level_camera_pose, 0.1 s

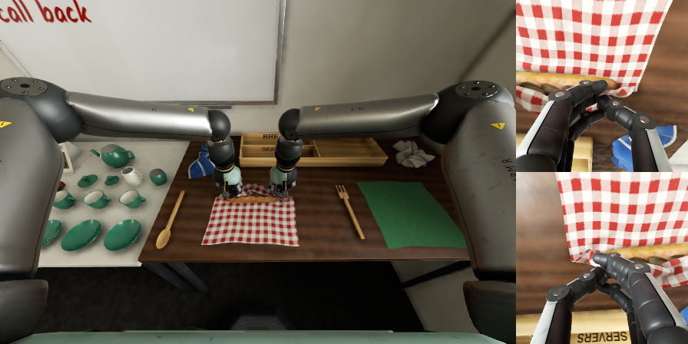R 87 531 412, -1 100 9, -100 -1 -1, 0, tips 0 -5 142, 23 -3 143, 0 11 148, -23 -2 143. L -105 533 412, 0 99 10, -100 0 0, 0, tips 0 3 142, 23 -2 143, 0 -13 147, -23 -2 143. Base. Head 0 46. Camera 614, 0 72 69, 100 0 0
R522633353499600509400499499000t500500500i500500500m500500500r500500500 L474633353500599510400500500000t500500500i500500500m500500500r500500500 B500500500 E500500

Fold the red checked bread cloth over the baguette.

R522635351499599514400500499000t500510495m500486495r500500501 L474635351500599514400500500000t500491496i500501500m500512496
